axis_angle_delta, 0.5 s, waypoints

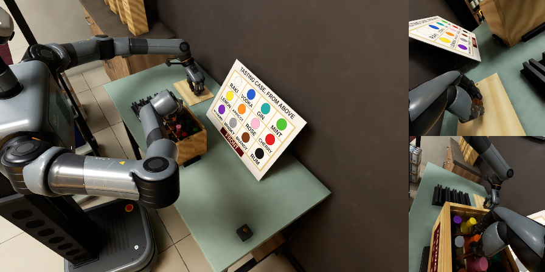R 469 76 136, 0 1 -100, 44 90 1, 14, tips 17 30 124, 25 59 125, 6 62 125, -14 42 57. L 648 339 22, 1 1 -100, -42 91 0, 13, tips 17 -32 123, 25 -59 124, 6 -63 124, -13 -40 60. Base. Camera 347 -656 911, 21 60 -77, 94 -34 -1

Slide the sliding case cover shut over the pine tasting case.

right position: 0.2 -0.9 3.9; gripper: 3.0; thumb: 0.0 -0.8 0.0; index: 0.1 1.0 0.0; middle: 0.0 0.9 0.0; ring: 0.0 -0.1 0.4
left position: 0.0 -0.4 5.6; rotation: 0.11 0.15 0.98 0.3; gripper: 0.0; thumb: 0.1 -1.4 -0.4; index: 0.0 0.6 -0.2; middle: 0.0 0.8 -0.3; ring: 0.0 -0.1 -0.3
base: 0.0 0.0 0.0
